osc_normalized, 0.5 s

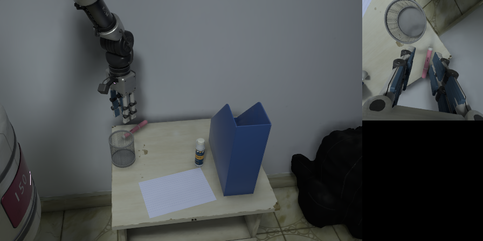R 355 433 146, 0 -1 -100, -63 78 -1, 36. Camera 389 -463 872, 13 75 -65, 99 -15 3

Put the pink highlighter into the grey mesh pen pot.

[-0.060, 0.131, -0.511, 0.001, -0.009, 0.055, 0.40]
